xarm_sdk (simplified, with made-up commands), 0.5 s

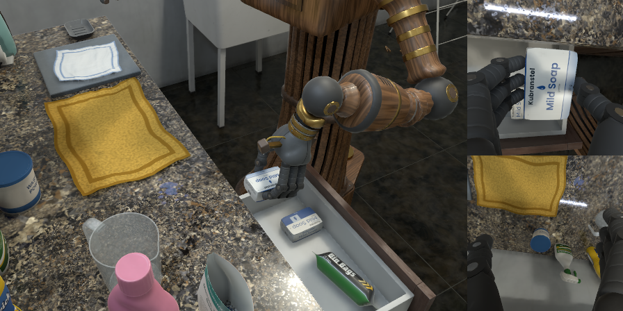R 666 29 1300, 0 0 -100, 0 100 0, 126, tips 0 -75 145, 23 74 147, 0 74 147, -23 74 147. L 511 344 907, 33 -22 -92, -25 -96 14, 55, tips 0 41 145, 23 -30 147, 0 -31 147, -23 -32 147. Camera 1036 820 1625, -49 -55 -67, -74 67 0
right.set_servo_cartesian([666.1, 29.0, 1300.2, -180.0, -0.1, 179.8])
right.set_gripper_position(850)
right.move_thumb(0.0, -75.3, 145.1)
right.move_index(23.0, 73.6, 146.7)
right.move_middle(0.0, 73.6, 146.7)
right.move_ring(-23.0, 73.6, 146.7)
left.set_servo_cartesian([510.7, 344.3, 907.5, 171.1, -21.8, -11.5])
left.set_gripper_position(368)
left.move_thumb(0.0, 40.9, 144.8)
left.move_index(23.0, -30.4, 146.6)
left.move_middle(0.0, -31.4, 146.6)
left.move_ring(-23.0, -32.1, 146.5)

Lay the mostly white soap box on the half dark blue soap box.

right.set_servo_cartesian([665.4, 29.5, 1300.6, -180.0, 0.0, 179.9])
left.set_servo_cartesian([445.9, 392.0, 884.7, 172.4, -18.0, -11.7])
left.set_gripper_position(271)
left.move_thumb(0.0, 25.2, 142.7)
left.move_index(23.0, -21.7, 145.1)
left.move_middle(0.0, -23.6, 145.3)
left.move_ring(-23.0, -23.5, 145.2)
